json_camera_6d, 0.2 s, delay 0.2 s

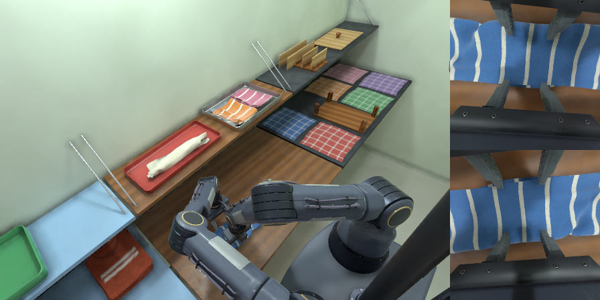R 46 368 1034, 0 63 77, 78 -48 39, 55. L -14 318 1093, 22 81 55, -78 48 -40, 56. Base. Camera 1013, -10 -72 -69
{"right": {"position": [0.046, 0.368, 1.034], "rotation": [-0.624, -0.603, 0.497, 0.781, -0.485, 0.393], "gripper": 0.055}, "left": {"position": [-0.014, 0.318, 1.093], "rotation": [0.585, 0.336, -0.738, -0.779, 0.485, -0.397], "gripper": 0.056}, "base": [0.000, 0.000, 0.000]}

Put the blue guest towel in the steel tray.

{"right": {"position": [0.047, 0.377, 1.043], "rotation": [-0.624, -0.603, 0.497, 0.782, -0.483, 0.395], "gripper": 0.055}, "left": {"position": [-0.012, 0.328, 1.103], "rotation": [0.585, 0.337, -0.738, -0.779, 0.485, -0.396], "gripper": 0.056}, "base": [0.000, 0.000, 0.000]}
